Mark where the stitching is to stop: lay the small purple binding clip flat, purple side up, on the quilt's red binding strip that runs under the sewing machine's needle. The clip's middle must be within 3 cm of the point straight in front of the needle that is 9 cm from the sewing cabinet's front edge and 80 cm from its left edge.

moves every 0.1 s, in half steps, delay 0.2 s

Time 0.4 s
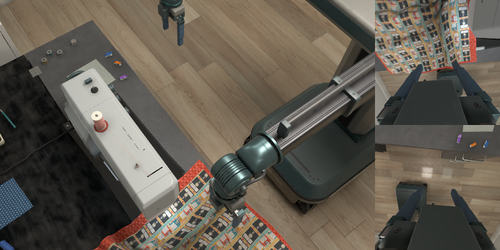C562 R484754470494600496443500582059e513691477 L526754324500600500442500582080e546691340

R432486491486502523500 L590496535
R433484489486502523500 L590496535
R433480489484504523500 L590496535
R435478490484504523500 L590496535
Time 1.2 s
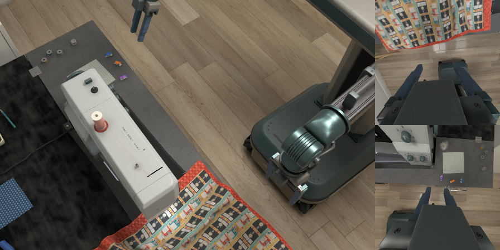C562 R454747465462589475446500584034e503691484 L564754339500600500442500582080e583691356

R454474495490502516500 L564498524
R474482498493502511500 L540498514
R490490498 L517498506
R500494500500500502500
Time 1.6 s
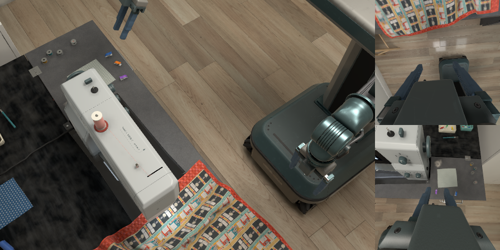C562 R444743464451582469447500585034e499691485 L578754344500600500442500582080e596691362

hold
hold
hold
hold
R504496501 L504498501
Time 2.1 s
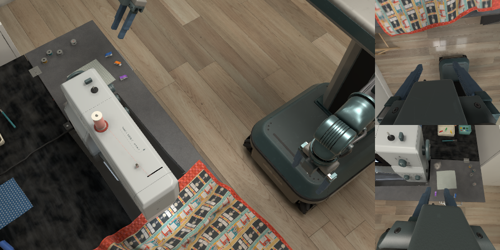C562 R443742464451581469447500585034e499691485 L578754344500600500442500582080e596691362

hold
R504496501
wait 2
R502498500
R502504500e500506500 L502504500e502506500
R502514500e502518500 L502516500e502518500
R502526500e502530500 L502528500e502530500
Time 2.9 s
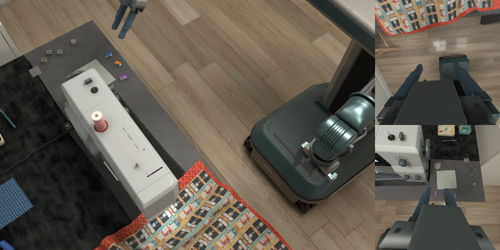C562 R444742464451581469447500585034e500691485 L578754344500600500442500582080e597691362

R502536500e500538500 L502538500e502538500
R502546500e497544497 L502548500e502544500
R502556500e493546496 L502556500e502546500
R502554500e495544497 L502556500e502544500
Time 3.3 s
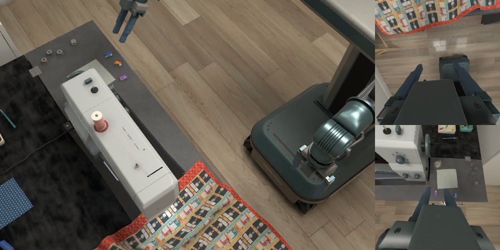C562 R444749464451581469447500585034e500699485 L578761344500600500442500582080e597699362

R502548500e500544500 L502554500e502544500
R504548501e500544500 L502556500e502544500
R504548501e500544500 L502554500e502544500
R502550500e498544500 L502558500e502544500
